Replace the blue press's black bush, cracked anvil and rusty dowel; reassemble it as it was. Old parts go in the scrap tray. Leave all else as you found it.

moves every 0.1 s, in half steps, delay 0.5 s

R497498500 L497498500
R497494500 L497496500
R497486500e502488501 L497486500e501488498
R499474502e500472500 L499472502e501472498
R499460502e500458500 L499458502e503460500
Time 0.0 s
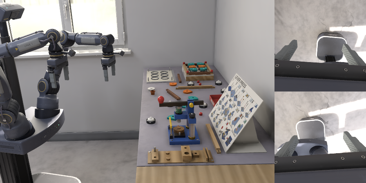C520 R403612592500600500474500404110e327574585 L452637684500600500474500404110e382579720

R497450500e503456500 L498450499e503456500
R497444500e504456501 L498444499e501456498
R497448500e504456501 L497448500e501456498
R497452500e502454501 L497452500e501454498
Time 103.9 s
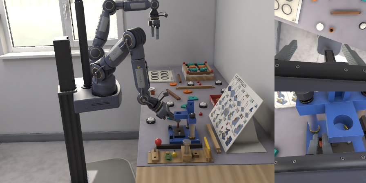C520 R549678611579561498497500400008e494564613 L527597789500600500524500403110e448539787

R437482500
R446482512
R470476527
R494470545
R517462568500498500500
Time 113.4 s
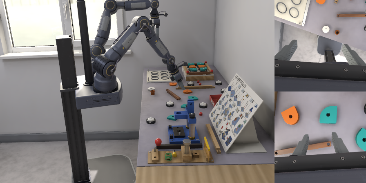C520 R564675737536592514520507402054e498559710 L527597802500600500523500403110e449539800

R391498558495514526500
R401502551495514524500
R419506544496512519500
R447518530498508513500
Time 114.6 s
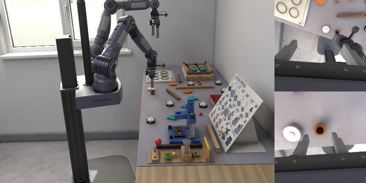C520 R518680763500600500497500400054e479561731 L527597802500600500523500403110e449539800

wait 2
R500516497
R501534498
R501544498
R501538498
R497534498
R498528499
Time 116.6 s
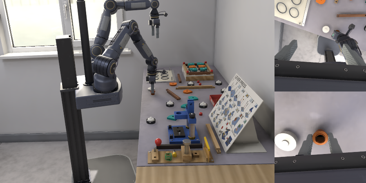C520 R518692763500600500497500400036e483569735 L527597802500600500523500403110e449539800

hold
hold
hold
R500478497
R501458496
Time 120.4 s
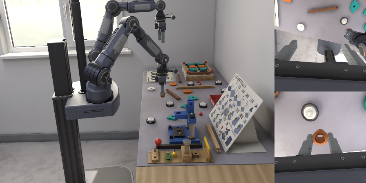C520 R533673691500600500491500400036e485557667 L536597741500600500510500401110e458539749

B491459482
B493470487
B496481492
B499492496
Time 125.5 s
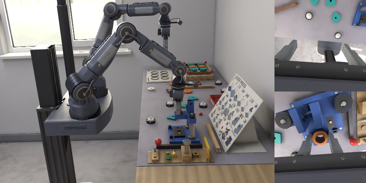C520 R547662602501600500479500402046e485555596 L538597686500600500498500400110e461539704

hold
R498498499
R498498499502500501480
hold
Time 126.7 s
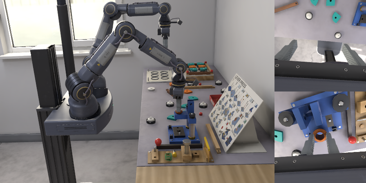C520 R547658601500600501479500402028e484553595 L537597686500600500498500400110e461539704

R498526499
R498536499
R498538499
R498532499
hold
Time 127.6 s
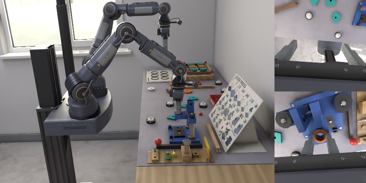C520 R547661602500600500479500402028e485555596 L537597686500600500498500400110e461539704

R494464495500500497500
R482462484500496490500e468466493
R470476470500494483500
R456492455501490476500
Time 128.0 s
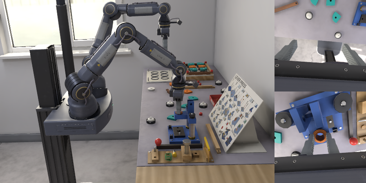C520 R547661602500600500479500402028e485555596 L537597686500600500498500400110e461539704

R448502443500486470500
R441510438500484467500
R441518438501484466500
R441528438499484464500
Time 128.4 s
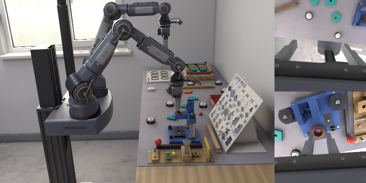C520 R545656600504600500481501402028e481551595 L537597686500600500498500400110e461539704

R441534438500484463500
R442534441499484464500
R443532439499486464500
R443532439499484464500
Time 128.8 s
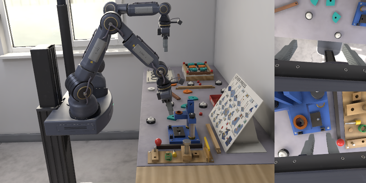C520 R535657588525597502491504400028e470542586 L537597686500600500498500400110e461539704

R445532441500484463500
R442532441500484463500
R444530445501486466500e522566411
R452526454502488471500
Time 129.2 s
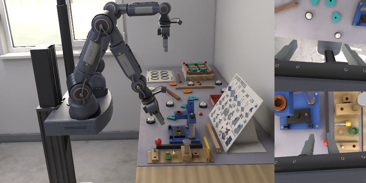C520 R523664576548588506504505400028e464540569 L537597686500600500498500400110e461539704

R465526464501490476500
R486528479500494483500
R505528494499496492500
R510518500500498497500
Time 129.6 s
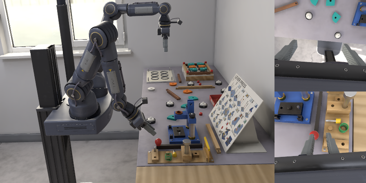C520 R512670564567573513516503401028e465549547 L537597686500600500498500400110e461539704

hold
R500500500
hold
R502502501
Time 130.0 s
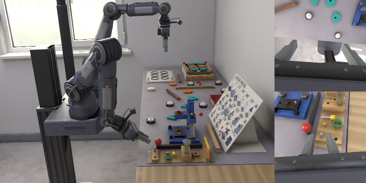C520 R507676557576562518522501403028e470562533 L537597686500600500498500400110e461539704

R510512503
R521524506
R525528506
R522526507
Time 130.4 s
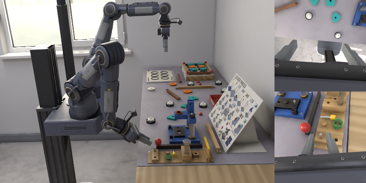C520 R508678557577562518523500403028e472565532 L537597686500600500498500400110e461539704

R518522506
R515520504
R509512504
hold
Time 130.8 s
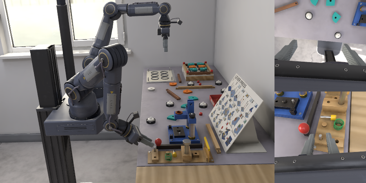C520 R511681558577562518523500403028e475568532 L537597686500600500498500400110e461539704

hold
R497498500500500500472
hold
hold
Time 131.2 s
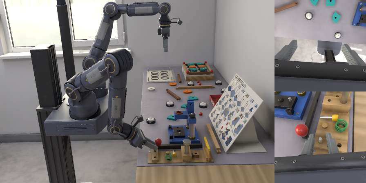C520 R515686559577562518523500403028e479573532 L537597686500600500498500400110e461539704

hold
hold
hold
hold
hold
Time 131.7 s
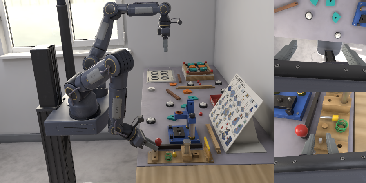C520 R515686559577562518523500403019e480574532 L537597686500600500498500400110e461539704

R497480500
R497462500
R499448504
R503448512
R512444531498504499500
R519442552498510499500
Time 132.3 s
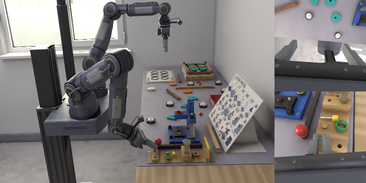C520 R515686559577562518523500403008e480574532 L537597686500600500498500400110e461539704

R526444575500512500500
R531450588500514500500
R535466599500514500500
R536484605500514500500
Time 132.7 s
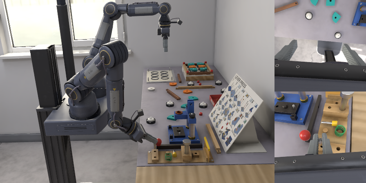C520 R515677560577562518523500403008e474564535 L537597686500600500498500400110e461539704

R536498605500514500500
R534504601500514500500
R532512594501514498500
R531520588501512498500
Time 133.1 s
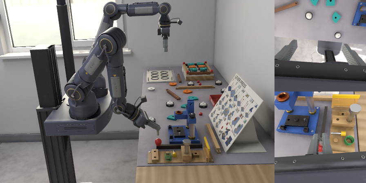C520 R521666574578562512515500401008e474554548 L537597686500600500498500400110e461539704

R532524567500510500500
R540528550500508500500
R554534525
R566538512500502500500
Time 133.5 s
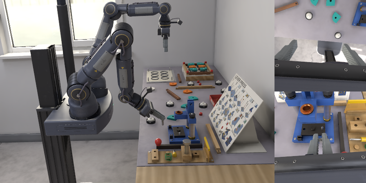C520 R528665595578562504506500400008e483554569 L537597686500600500498500400110e461539704

R563534500
R548526499
R524512498
R507502498
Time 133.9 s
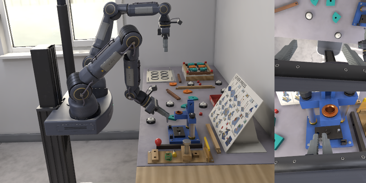C520 R537671611579561498498500400008e492562587 L537597686500600500498500400110e461539704

hold
hold
R500504497
R497512498500500497500
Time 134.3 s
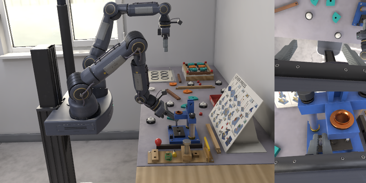C520 R548677611579562498497500400008e496567587 L537597686500600500498500400110e461539704

R497516498
R497512500
R498506499
hold
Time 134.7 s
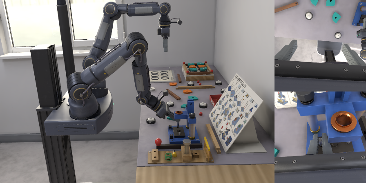C520 R549678611579561498497500400008e496568587 L537597686500600500498500400110e461539704

hold
R500504500
R500508500
R500512500
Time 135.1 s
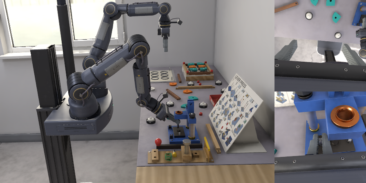C520 R549680611580561498497500400008e498570588 L537597686500600500498500400110e461539704

R500510500
hold
R498504499
hold
hold
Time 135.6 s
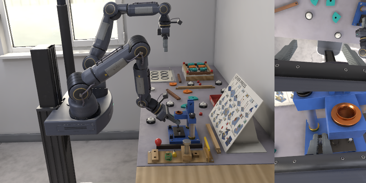C520 R549682611579561498497500400008e499572588 L537597686500600500498500400110e461539704

R498510499500500503500
R498518499
R497524498501500506500
R496526499501500508500
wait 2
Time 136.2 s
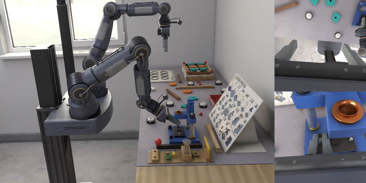C520 R549683611580560498497500400008e500573589 L537597686500600500498500400110e461539704

R494516498
hold
R494516498
R494522498
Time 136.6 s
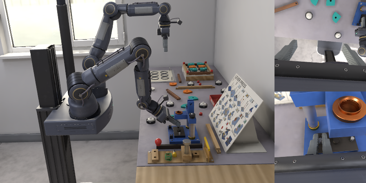C520 R549684611579561498497500400008e500574589 L537597686500600500498500400110e461539704

R494526498
R494524498
R494520498
hold
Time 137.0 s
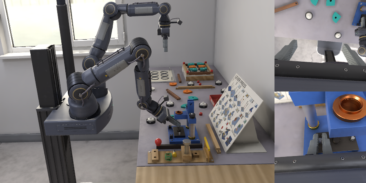C520 R549685611579562498497500400008e500574589 L537597686500600500498500400110e461539704

hold
R497510498500500503500
R498500499501500498516
R498498499
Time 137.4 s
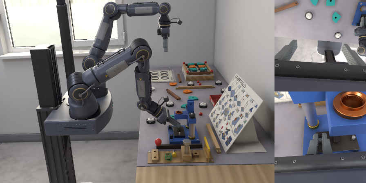C520 R549686611579561498497500400008e501575589 L537597686500600500498500400110e461539704

hold
hold
hold
hold
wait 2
